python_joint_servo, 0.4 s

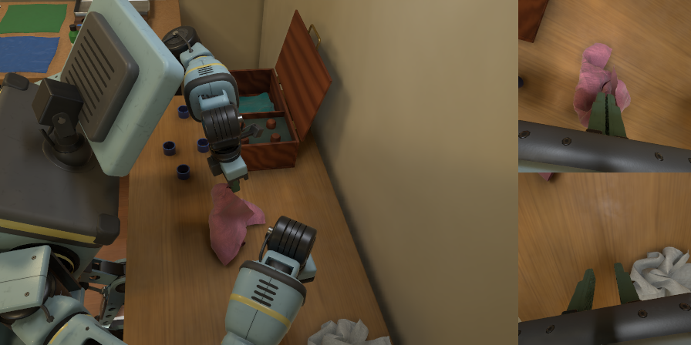R joints 129 47 -82 101 -84 102 -40, 525 -249 149, 0 0 -100, 100 7 0, 30. L joints 145 17 -90 103 102 -91 -81, 468 18 197, 16 1 -99, 23 -97 3, 2. Torso joints 309. Base. Camera 353 -606 959, 18 64 -74, 98 -19 7
right.servo_j([2.255, 0.823, -1.426, 1.757, -1.461, 1.775, -0.695])
right.gripper.move(0.030)
left.servo_j([2.536, 0.295, -1.578, 1.789, 1.786, -1.590, -1.409])
left.gripper.move(0.002)
torso.move(0.309)
base.move(0.000, 0.000, 0.000)

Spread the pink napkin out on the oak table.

left.servo_j([2.490, 0.324, -1.593, 1.921, 1.799, -1.553, -1.310])
